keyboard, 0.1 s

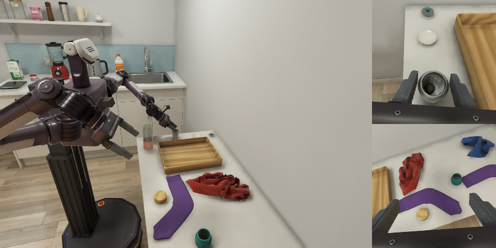R -166 392 576, 74 67 8, 3 9 -100, 110. L -44 707 1249, 75 66 7, 9 0 -100, 50. Base. Camera 794, 2 47 88, 100 -5 0

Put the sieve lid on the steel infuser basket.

-
